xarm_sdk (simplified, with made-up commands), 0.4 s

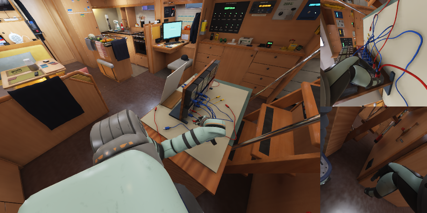R 132 -340 590, 0 0 -100, 99 17 0, 13, tips 13 22 105, 13 57 105, 6 37 62. L 415 341 950, -24 63 -74, -93 -36 0, 1, tips 12 -31 105, 14 -51 106, 6 -38 53. Base. Head 62 42. Camera 53 73 1468, 32 66 -68, 88 -47 -4
right.set_servo_cartesian([132.1, -339.7, 590.3, -180.0, 0.0, 99.7])
right.set_gripper_position(134)
right.move_thumb(12.6, 21.6, 104.6)
right.move_index(12.8, 57.1, 105.1)
right.move_middle(5.7, 36.7, 61.8)
left.set_servo_cartesian([415.4, 341.0, 950.0, 179.9, 42.1, -69.1])
left.set_gripper_position(8)
left.move_thumb(12.3, -31.0, 104.8)
left.move_index(13.7, -51.0, 105.8)
left.move_middle(5.5, -37.8, 53.0)
base.move(0.0, 0.0, 0.0)
head.move(62.1, 41.9)

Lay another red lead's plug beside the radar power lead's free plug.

right.set_servo_cartesian([132.3, -339.6, 590.1, -180.0, 0.0, 99.7])
right.move_thumb(12.5, 20.9, 104.6)
right.move_index(12.5, 57.3, 105.6)
right.move_middle(5.6, 36.7, 61.9)
left.set_servo_cartesian([473.9, 293.9, 964.5, 180.1, 41.9, -63.0])
left.set_gripper_position(0)
left.move_thumb(14.3, -44.1, 99.7)
left.move_index(15.4, -37.9, 101.5)
left.move_middle(5.5, -38.0, 53.8)
base.move(0.0, 0.2, 0.0)
